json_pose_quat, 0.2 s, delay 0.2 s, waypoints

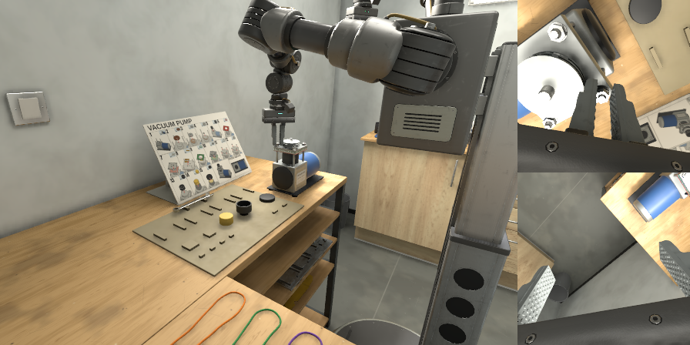R 338 -302 532, 0 0 -100, 53 85 1, 110. L 508 -7 193, 0 0 -100, 73 68 0, 15. Base. Camera -8 886 444, 53 -78 -34, -83 -56 0
{"right": {"position": [0.338, -0.302, 0.532], "rotation": [0.001, 0.275, 0.961, 0.003], "gripper": 0.110}, "left": {"position": [0.508, -0.007, 0.193], "rotation": [0.000, 0.401, 0.916, 0.001], "gripper": 0.015}, "base": [0.000, 0.000, 0.000]}

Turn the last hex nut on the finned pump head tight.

{"right": {"rotation": [0.001, 0.271, 0.963, 0.001]}, "left": {"position": [0.508, -0.007, 0.194], "rotation": [0.000, 0.416, 0.909, 0.001], "gripper": 0.008}, "base": [0.000, 0.000, -0.001]}
